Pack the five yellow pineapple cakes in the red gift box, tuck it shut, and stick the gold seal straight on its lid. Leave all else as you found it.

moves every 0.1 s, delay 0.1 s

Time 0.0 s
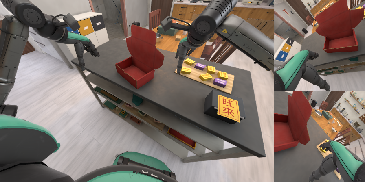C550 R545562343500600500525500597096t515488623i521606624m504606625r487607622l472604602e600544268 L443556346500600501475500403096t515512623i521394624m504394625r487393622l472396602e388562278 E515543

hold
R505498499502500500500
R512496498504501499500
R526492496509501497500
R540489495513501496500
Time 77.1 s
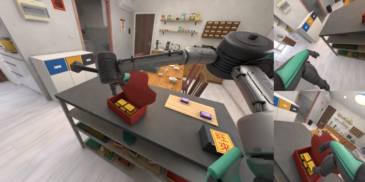C532 R477557346494595531507469595054t515512624i523580625m506581625r490540566l478540559e564508314 L382563282500600500542500409096t515512623i523394624m506394625r490460566l478461560e383568194 E475525

hold
hold
hold
B501503496
B503509488
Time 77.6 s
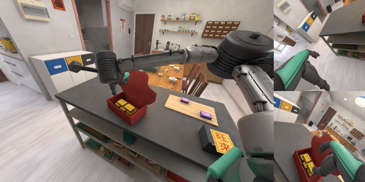C532 R477556346494595532506469595054t515512624i523580625m506581625r490540566l478540559e564508313 L382563282499600500542500409096t515512623i523394624m506394625r490460566l478461560e383568194 E475525

B505517478
B507524469
B509530461
B511536452
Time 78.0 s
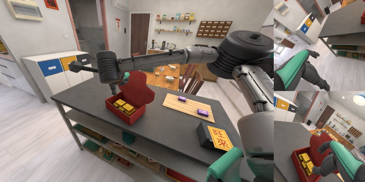C532 R477556346494595531506469595054t515512624i523580625m506581625r490540566l478540559e563508313 L382562282499600500542501409096t515512623i523394624m506394625r490460566l478461560e382568194 E475525

B513541445
B516546437
B518551432
B519555426
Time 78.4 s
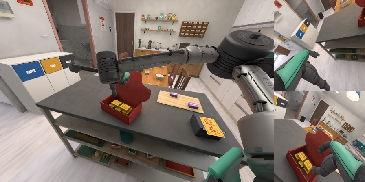C532 R477556346494595532506469595054t515512624i523580625m506581625r490540566l478540559e563508314 L382562282499600500542501409096t515512623i523394624m506394625r490460566l478461560e382568194 E475525

B520558421
B522561417
B523563415
B523564413
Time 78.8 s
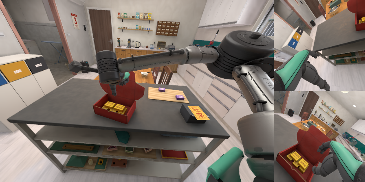C532 R477556346494595532506469595054t515512624i523580625m506581625r490540566l478540559e564508314 L382563282499600500542501409096t515512623i523394624m506394625r490460566l478461560e382568194 E475525

B523565412
B523565412
B523564414
B522562416
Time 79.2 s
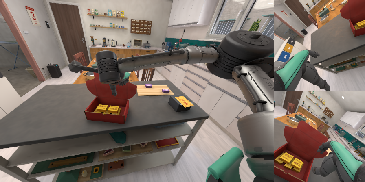C532 R477556346494595532506469595054t515512624i523580625m506581625r490540566l478540559e564508314 L382563282499600500542501409096t515512623i523394624m506394625r490460566l478461560e383568194 E475525

B521559420
B520556424
B519553429
B517549434
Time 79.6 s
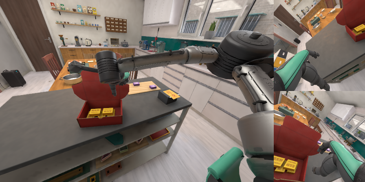C532 R477556346494595532506469595054t515512624i523580625m506581625r490540566l478540559e564508312 L382563282500600500542500409096t515512623i523394624m506394625r490460566l478461560e380568197 E475525

B514544441
B512538448
B510532457
B508526465
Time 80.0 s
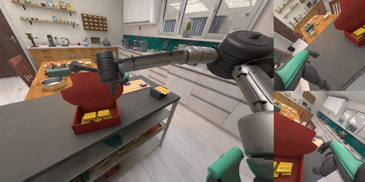C532 R477556346494595532506469595054t515512624i523580625m506581625r490540566l478540559e565508314 L382563281500600500542500409096t515512623i523394624m506394625r490460566l478461560e383568194 E475525

B506519474
B504513483
B502506493
hold
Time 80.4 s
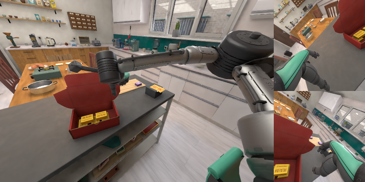C532 R477556346494595532506469595054t515512624i523580625m506581625r490540566l478540559e564508314 L382563281500600500542500409096t515512623i523394624m506394625r490460566l478461560e383568194 E475525

hold
hold
hold
hold
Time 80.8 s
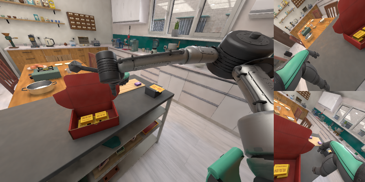C532 R477556346494595532506469595054t515512624i523580625m506581625r490540566l478540559e564508313 L382563282499600500542500409096t515512623i523394624m506394625r490460566l478461560e382568194 E475525

hold
hold
hold
R497497500501499500500t500505500i500495500m500495500 L501499505502498498500t500495501i501508501m500505500
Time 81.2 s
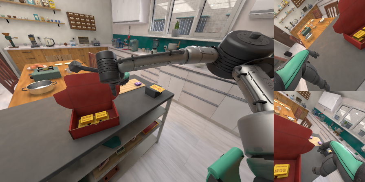C532 R477556346494595532506469595054t515512624i523580625m506581625r490540566l478540559e564508313 L382563282499600500542500409096t515512623i523394624m506394625r490460566l478461560e383568194 E475525

R493495500502497500500 L502498512504496496500t500490501i501514501m500511500
R487491500503494500500t500505500i500495500m500495500 L504496521507494492500t500489501i500514501m500512500
R482488500503492500500t500504500i500495500m500495500 L506495528509492489500t500487500i500511500m500512500
R480486500504491500500t500504500m500496500 L507495532510490487500t500488500i500511500m500512500
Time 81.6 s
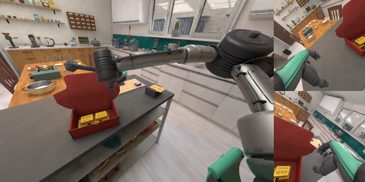C532 R475554346493594534502467594044t515517624i523576625m506576625r490540566l478540559e563508314 L383562286505600506546503411082t515503624i524408626m506404625r490460566l478461560e383569197 E475525

R480486501505491499500t500504500m500497500 L507495534511489487500t500487500i500511500m500512500
R479486501505491499500i500498500 L507494534512489487500t500487500i500511500m500512500
R479485500505491500500i501500500 L507495533512489488500t500488500i500511500m500512500
R480485500504491500500e493494498 L508495533511490488500t500490500i500505500m500507500
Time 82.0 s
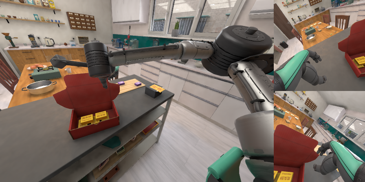C532 R465548346489592538489460591036t515521624i523571625m506572625r490540566l478540559e559506313 L387559302523594524561506421049t515486624i524423626m506420625r490460566l478461560e385573207 E475525

R480485500504491500500i500501500e493493497 L508495533511490487500t500498500i500504500m500505500
R480486501505491500500 L508495533511489487500t500498500m500503500
R479486501505490500500 L508497533511489487500t500498499i500503499
R479486502505491500500 L508496533511490488500t501487497i499507498m500506498r500500498l501500498
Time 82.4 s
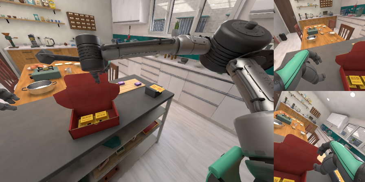C532 R456542347484589543477455586036t515521624i524572625m506572625r490540566l478540559e556504313 L391557316535584542573504431037t515480624i524428626m506427625r490460566l478461560e388577216 E475525

R479488504504492500500 L508499531510491489500t500499500i500501500m500501500r500500499l501500500
R478491509503494500500 L509503527508492492500t500493499i500503500m500504499r500500499l500500499
R477493514502495501500 L510508524506494494500t499505502i500496501m501498501r500500501l500500501
R476498519e482502501 L510512520
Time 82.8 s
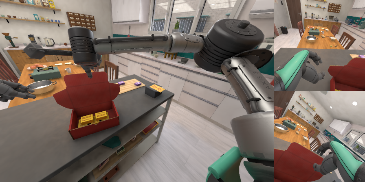C532 R447537349480587545468451581036t515521624i524572625m506572625r490540566l478540559e552504313 L394557329540572556581502441027t515473623i524432625m506431625r490460565l479461559e394581224 E475525

R477501523e479502500 L510515516m500497501
R482501520501500500500 L508513511501500500500
R488501513 L506510507t500501500
R495500506 L503504504
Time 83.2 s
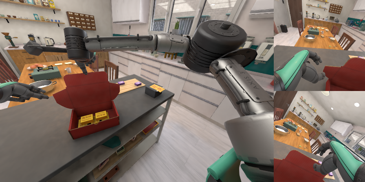C532 R439537357479587545467450580036t515521624i524572625m506572625r490540566l478540559e544505313 L398562335541570558581501442034t515477625i523429625m506428625r490460566l479461559e397584227 E475525

hold
R500499500
hold
hold
hold
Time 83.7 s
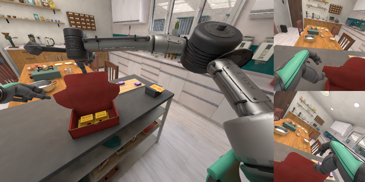C532 R438537359479586546467450580036t515521624i524572625m506572625r490540566l478540559e542505313 L398563336540570559582501442034t515478625i523428625m506428625r490460566l479461559e398585227 E475525

Re501514507
Re500531514
R501501500e499540516
R501502501e496539512
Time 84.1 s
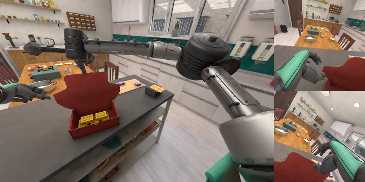C532 R437537358479586546467450580036t515521624i524572625m506572625r490540566l478540559e542511316 L398563336540570559582501442034t515478625i523428625m506428625r490460566l479461559e398585227 E475525

R501501501500500500500e496539510
R500501500e491539507
R500499500500500500500e489539504
Re489538502 L500499499
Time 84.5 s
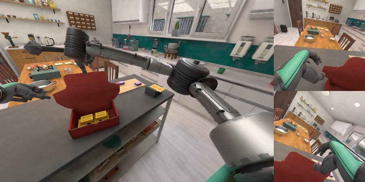C532 R438537358479587545467450580036t515521624i524572625m506572625r490540566l478540559e541527320 L398563336540570559582501442034t515478625i523428625m506428625r490460566l479461559e398585227 E475525

Re486540500
R499501500e484539497
R499501500e486531495
Re492517496
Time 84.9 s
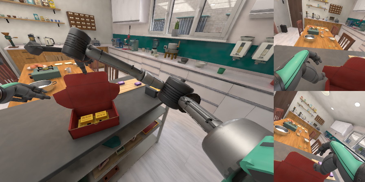C532 R438537358478587545467450580036t515521624i524572625m506572625r490540566l478540559e535543320 L398563336540570559582501442034t515478625i523428625m506428625r490460566l479461559e398585227 E475525

R501499499
hold
hold
R500503501t500501500i500499500m500499500
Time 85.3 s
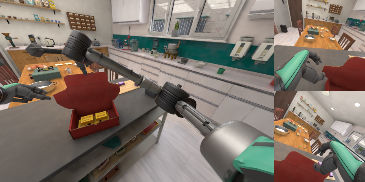C532 R438538359479586546467450580036t515521624i524572625m506572625r490540566l478540559e533547319 L398563336540570559582501442034t515478625i523428625m506428625r490460566l479461559e398585227 E475525

R499506501t500502500
R499511500t500506499i500497499m500497499r500500499l501500499
R499513500t500501500i500499500m500499500r500500501l501499501
R500515501500500499500t500504500i500498500m500498500r500500499l500499500
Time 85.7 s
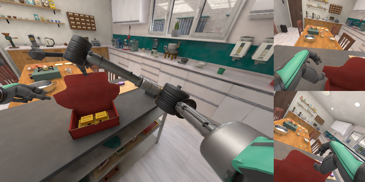C532 R437540359478586546467449580032t515524624i524571625m506571625r490540566l479540559e534549319 L398563336540570559582501442034t515478625i523428625m506428625r490460566l479461559e398585227 E475525

R500514501t499500500i500500501r500500501l500500501
R499512501t500502500
R499509501t500506498i500497499m500497499r500500499l500500499
Rt500499500i500498500m500499500r500500499l501500500
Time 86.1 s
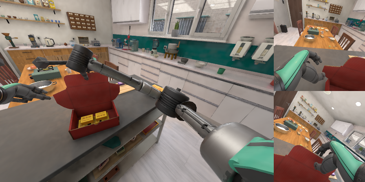C532 R437546359479586546467450580028t515526624i524570626m506569625r490540566l479539560e534552319 L398563336540570559582501442034t515478625i523428625m506428625r490460566l479461559e398585227 E475525

R501501500i500499500r499500500l501500500
Rr500500501l500500501
hold
Rt500502500i500497500m500498500
Rt500505500i500495500m500496500
